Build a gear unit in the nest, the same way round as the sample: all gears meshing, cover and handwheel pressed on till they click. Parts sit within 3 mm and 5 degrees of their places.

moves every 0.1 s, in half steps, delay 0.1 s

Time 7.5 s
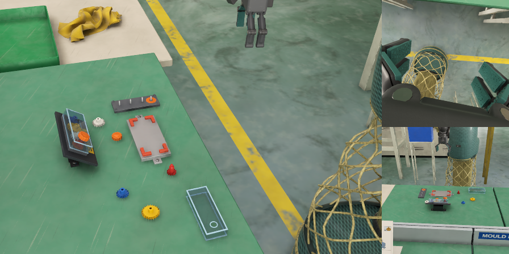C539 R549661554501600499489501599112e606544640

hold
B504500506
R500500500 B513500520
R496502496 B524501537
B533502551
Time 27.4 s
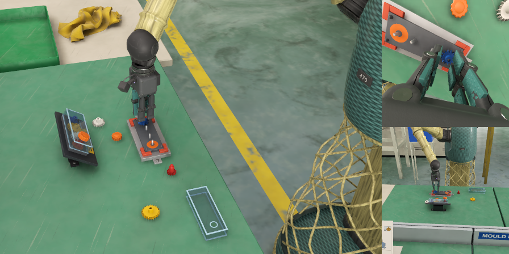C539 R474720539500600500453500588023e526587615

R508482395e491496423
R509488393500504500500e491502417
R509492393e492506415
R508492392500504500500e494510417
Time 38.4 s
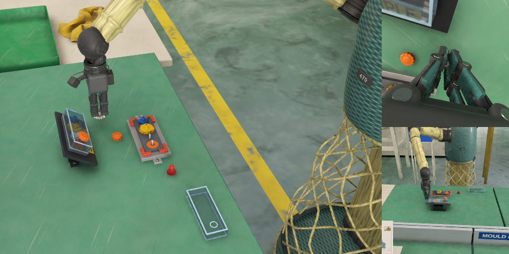C539 R440723546500600500470500595007e517603610

R580458459
R588470452
R591482449e520456486
R592494448e517464481
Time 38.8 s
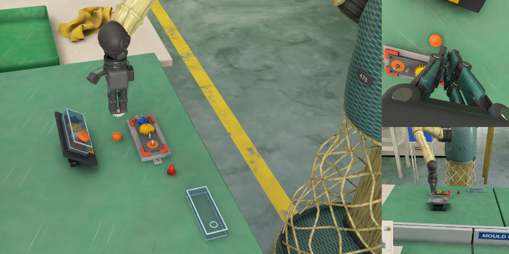C539 R457715537500600500470500595007e523590610

R589506451499498499500e514470475
R581518457e508478470
R566526465e503490470
R538530478e496502478
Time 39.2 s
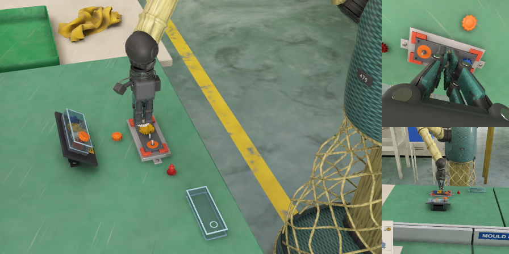C539 R475717527500600500469500595007e526583604

R518526489e494510486
R505514497e496506496
Re499502499
hold
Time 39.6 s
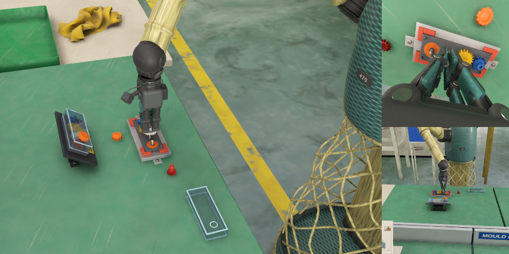C539 R479721525500600500469500595007e526583601

hold
R500506500500504500500
R500512500500506500500
R500518500
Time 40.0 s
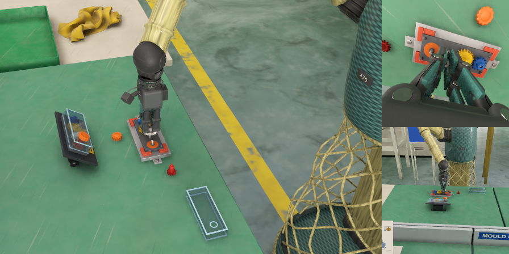C539 R479722525500600500471500596007e525584600

R501520499
R501522499
R500520500
R499512499
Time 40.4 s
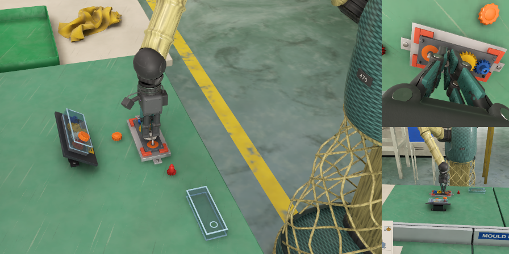C539 R479727525500600500472500596007e524585598

Re499504501
R501502499
hold
R501502499500500500516
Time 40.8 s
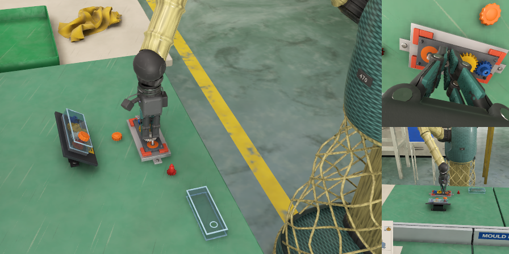C539 R479727525500600500472500596007e524586598

hold
hold
R500502500
R500500500
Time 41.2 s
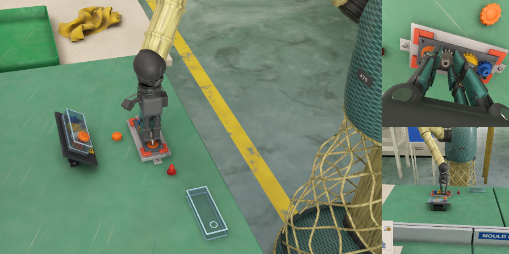C539 R479727525500600500472500596023e524586598

R500484500
R500464497e511482512
R507450483e514476505
R516448464e513474488
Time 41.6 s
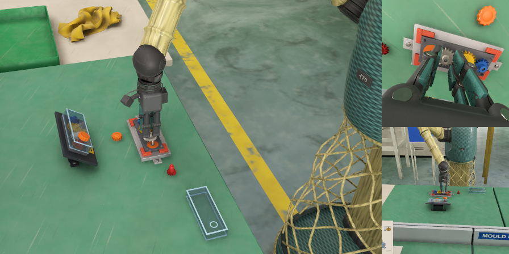C539 R479722524500600500472500596023e525584599

R525458439e511478464
R532470419e510484444
R536488409e506494430
R536500409e503500428
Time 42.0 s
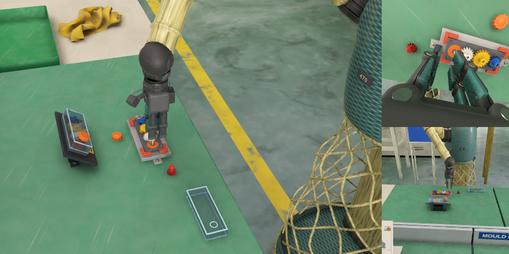C539 R485714510500600500472500596023e528580592

R532514419e499508432
R529524432e496516438
R519530458e495518458
R507528480e494516476
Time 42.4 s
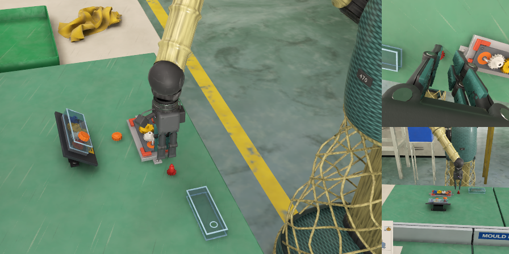C539 R491718494500600501472500596023e528581577

R502516494e495510490
hold
hold
hold
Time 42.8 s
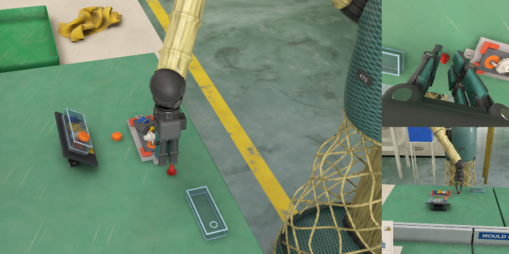C539 R492721492500600500472500596023e527583574

R512508505
R523520510
R522534509
R513542504500498500500
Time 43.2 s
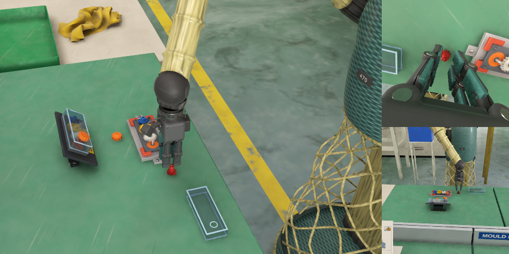C539 R495724494500600500472500596023e527583573

R504542501e489524488
R501534501e490520491
R501518501e494512495
hold
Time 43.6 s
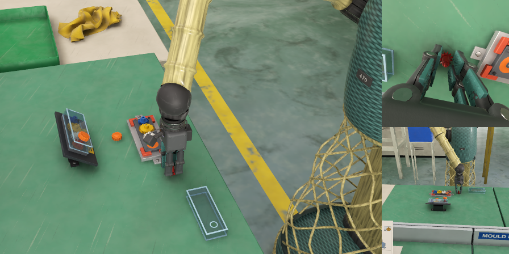C539 R496732494500600500471500596023e525587570

hold
hold
R500500500500500500477
hold
hold
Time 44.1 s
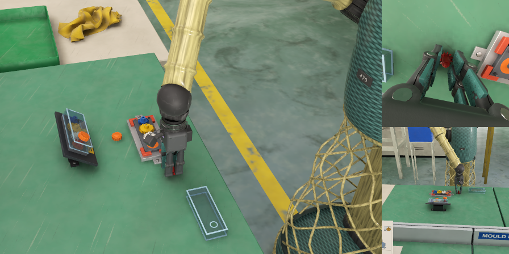C539 R496732494500600500471500596017e525587570

hold
R500496500
R500478500
R500458503
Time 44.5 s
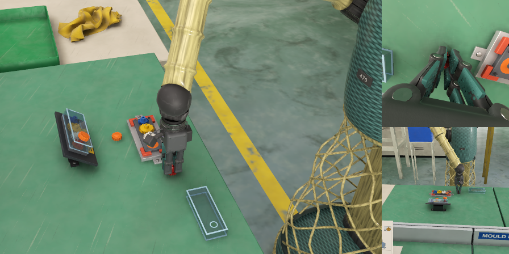C539 R496732494500600500471500596008e525587570

R494440513
R482436529e510470552
R465446554500498500500e503480572
R452462578500496500500e499490582
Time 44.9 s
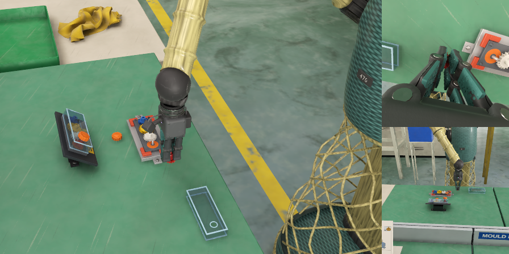C539 R495722496500600500471500596008e528581577

R450486584e493504577
R453506576501498499500e491514561
R468522551e489518533
R483526525e491516510
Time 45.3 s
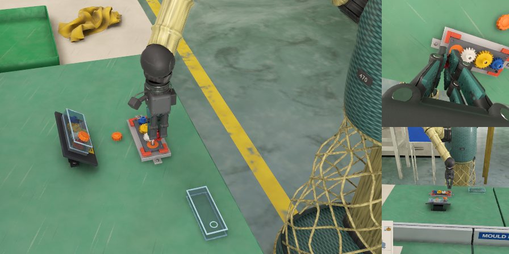C539 R484717514501600499469501595008e527581594

R495518509e496508499
R500506503e499502499
Re501498499
hold
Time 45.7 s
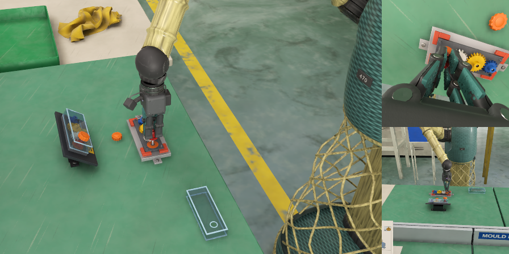C539 R482721518501600500469500595008e525583595

R499502499500498500500
R499506499500490500500
R500514500500484500500
R500518500500488500500
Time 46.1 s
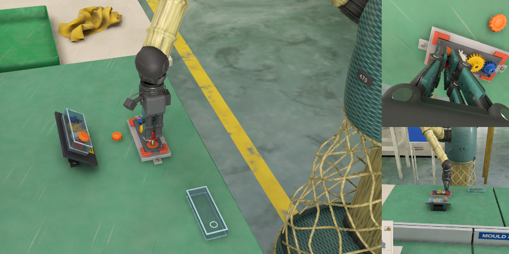C539 R481721518500600500466500594008e525584595

R501520499
R501522499
R501522499e493512496
Re494508500
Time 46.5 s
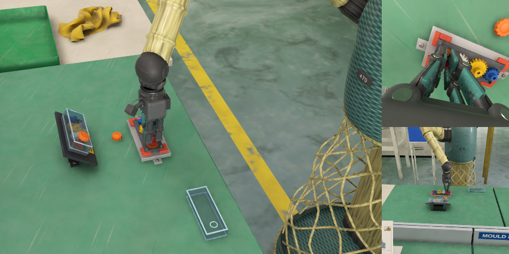C539 R481726518501600500461500592008e524587594

R500504500
hold
hold
R500504500500500500510
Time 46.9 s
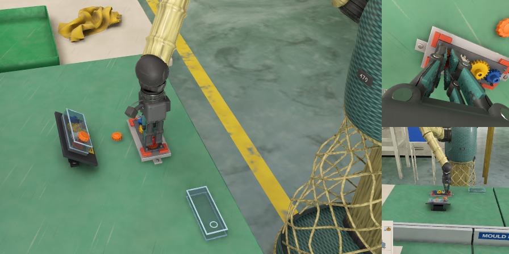C539 R481727518500600500461500592008e523588594

hold
hold
hold
R501494499
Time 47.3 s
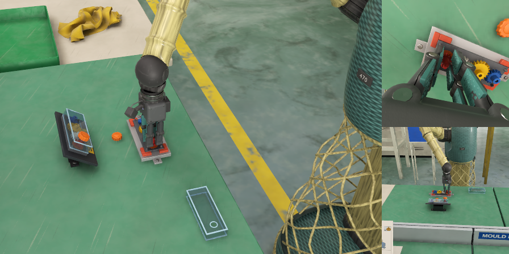C539 R481727518501600500461500592018e523588594

R501482499
R500468500
R500458500e512480516
R505454494500492500500e512480516
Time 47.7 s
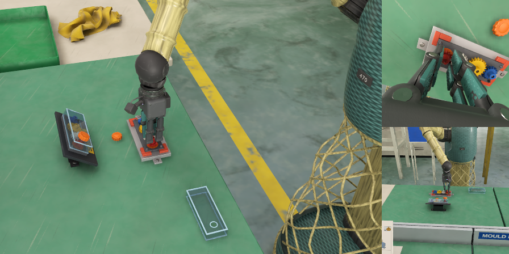C539 R481723518500600500461500592018e524586595

R512450481501478501500e512482511
R519452463500466500500
R527462452500464500500
R532470446500464500500
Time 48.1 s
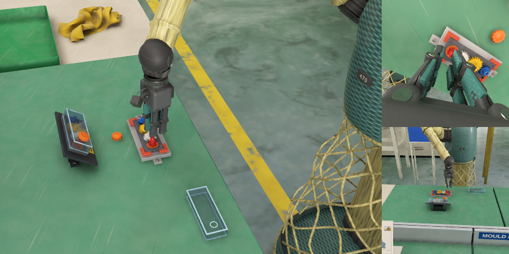C539 R484712512500600500445500583018e526582597

R533478441501462499500
R533482441501462499500e496506472
R535486440500464500500e494508473
R535490440500464500500e495508469
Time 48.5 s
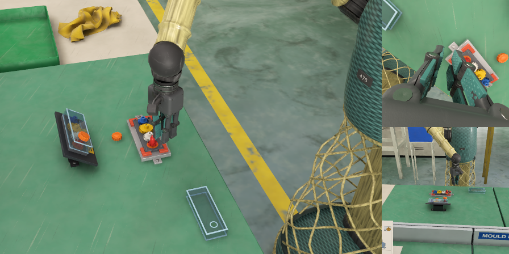C539 R491708500500600501424500564018e527581592

R536492441500464500500e497508468
R535492440499464499500
R535494440499464499500
R536498438500464500500
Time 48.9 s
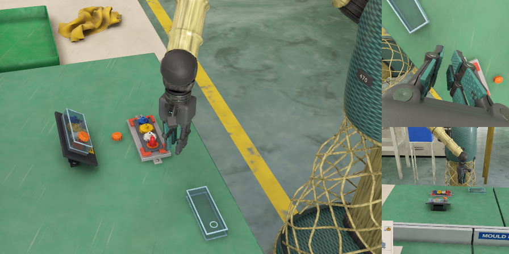C539 R499706487500600500409500541018e526583584

R536500438500462500500e495516461
R536500438500462500500e492520464
R535502440499464499500e495520461
R535504440499464499500e498520458
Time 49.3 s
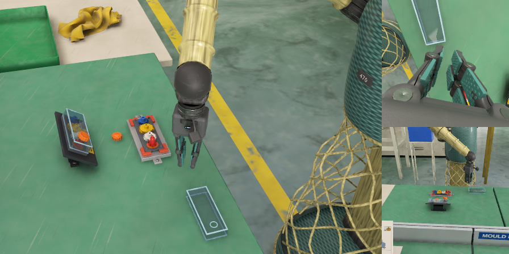C539 R507706474500600501401500514018e525586575

R535506440500464500500e499520456
R536512441500464500500e499522453
R535518443500464500500e497526455
R527522452499468501500
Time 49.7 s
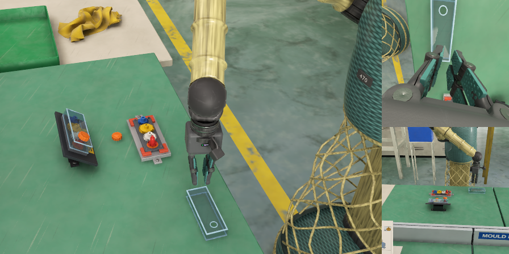C539 R514708461500600501401500486018e525590565

R518528468499474501500
R509520484499484499500
R504510496
R501502501500498500500
